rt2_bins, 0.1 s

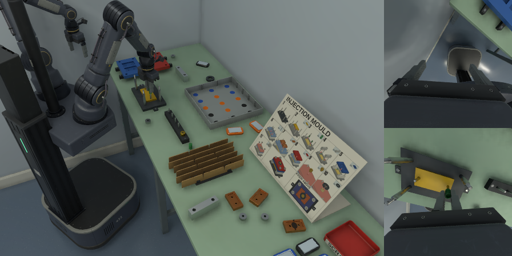R 378 -228 85, 0 0 -100, -11 -99 0, 15. L 331 260 160, 0 0 -100, 0 -100 0, 110. Base. Camera -581 -1229 1058, 59 45 -67, 60 -80 0

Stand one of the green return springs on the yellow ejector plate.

0 128 128 126 128 128 128 254 128 128 128 128 128 128 0 128 128 128
